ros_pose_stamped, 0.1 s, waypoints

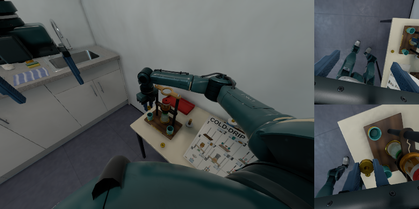R 529 -112 213, 0 0 -100, 42 -91 0, 27. L 389 152 514, 0 0 -100, 33 -94 0, 110. Base. Head -18 45. Camera 107 -26 665, 67 -22 -71, -32 -95 0
right_pose: {position: {x: 0.5293, y: -0.1121, z: 0.2125}, orientation: {x: -0.977, y: -0.215, z: 0.001, w: 0.002}}
right_gripper: {position: 0.0269}
left_pose: {position: {x: 0.3887, y: 0.1523, z: 0.5137}, orientation: {x: 0.986, y: 0.170, z: 0.001, w: 0.002}}
left_gripper: {position: 0.1100}
base: {forward: 0.0000, left: 0.0000, turn_left: 0.000}
head: {pan: -0.321, tilt: 0.784}

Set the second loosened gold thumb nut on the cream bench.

right_pose: {position: {x: 0.5216, y: -0.1104, z: 0.1860}, orientation: {x: -0.996, y: -0.092, z: -0.001, w: 0.003}}
right_gripper: {position: 0.0000}
left_pose: {position: {x: 0.3887, y: 0.1519, z: 0.5136}, orientation: {x: 0.986, y: 0.168, z: 0.001, w: 0.002}}
base: {forward: 0.0001, left: 0.0004, turn_left: 0.000}
head: {pan: -0.337, tilt: 0.772}
